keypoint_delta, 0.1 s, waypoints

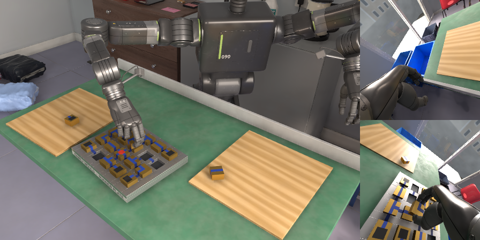R -145 626 810, 0 100 1, 58 1 -81, 30, tips 15 24 124, 24 69 125, 6 69 125, -10 43 56, -22 42 51. L 514 563 844, 0 100 0, -7 0 100, 38, tips 15 -20 124, 24 -73 126, 6 -73 126, -10 -40 66, -22 -39 60. Base. Camera 704, 0 57 82, 100 0 0

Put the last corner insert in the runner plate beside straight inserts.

R533504481506501482493500512t501522493i499489497m500489496r500499500l501500500 L501500501498499504497499495t500500500i499500500m500499500r500500500l500500500 B500500500
